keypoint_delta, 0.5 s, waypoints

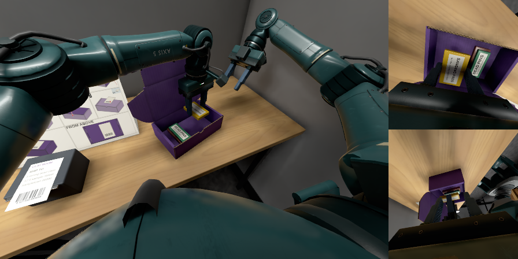R 135 240 449, -48 77 -42, 64 -2 -77, 50. L 8 299 379, 0 100 0, -76 0 -65, 54. Base. Head -16 48. Camera 398, 0 74 67, 100 0 0

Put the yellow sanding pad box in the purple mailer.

R500501500 L501569501503501504496501498 B500500500
